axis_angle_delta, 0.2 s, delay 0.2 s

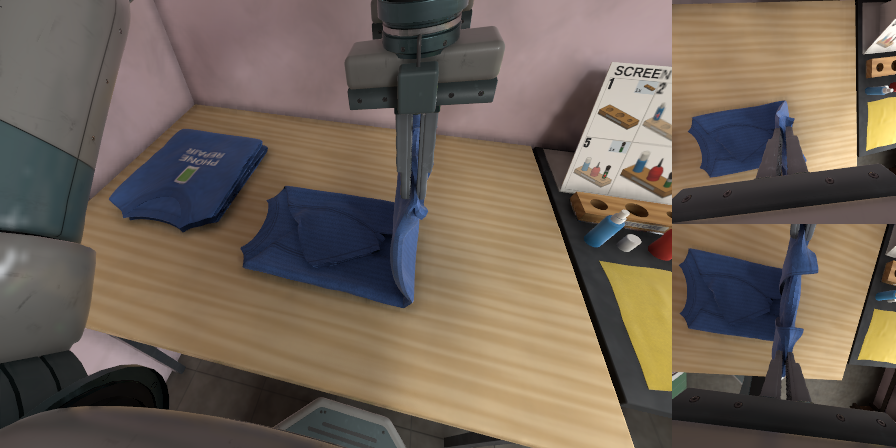R 420 -6 275, 0 -17 -99, 4 -98 17, 8. L 619 7 275, 0 -17 -98, 4 -98 17, 8. Base. Head 15 50. Camera 130 21 527, 62 17 -77, 26 -97 0

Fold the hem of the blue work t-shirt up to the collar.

right position: 0.0 -6.4 0.1; rotation: -0.07 -0.03 -1.00 5.4; gripper: 0.6
left position: 0.0 -8.2 0.0; rotation: -0.09 -0.04 -0.99 5.1; gripper: 0.7
base: -0.3 1.9 4.1
